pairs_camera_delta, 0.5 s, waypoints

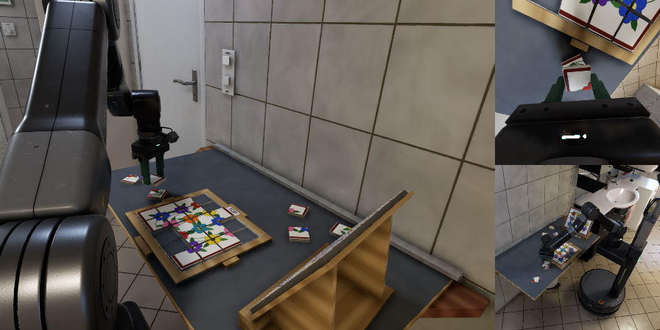R -286 36 945, -4 92 40, -41 35 -84, 50. Base. Camera 500, 4 -92 -40

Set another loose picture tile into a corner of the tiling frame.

position x=+109 y=+20 z=-13 rotation rx=+1.7 ry=-41.7 rz=-18.2 grip=-5 | base forward=+0 left=+0 turn_left=+0.0
